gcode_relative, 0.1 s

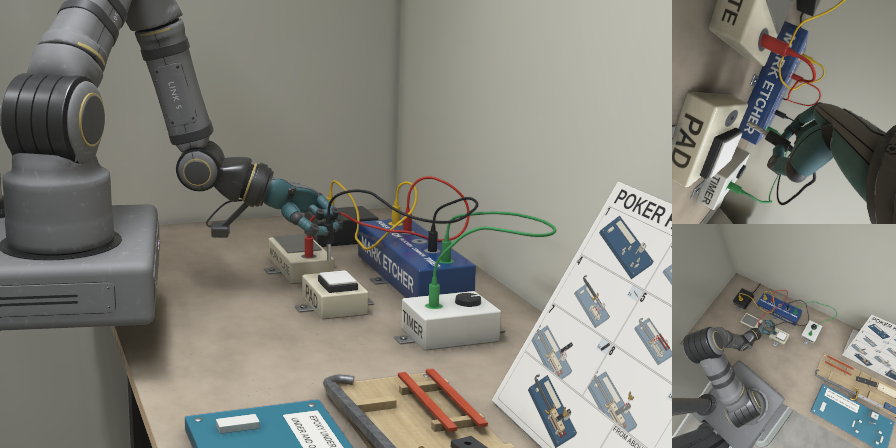R 428 166 106, 61 -66 -44, 74 67 2, 3, tips 16 27 90, 15 48 91, 6 38 53. Base. Camera 222 -1377 558, 13 95 -27, 99 -13 1

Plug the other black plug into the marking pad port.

G91 G1 X-0.3 Y-0.2 Z-4.9 A-1.9 B0.5 C0.0 S0.0
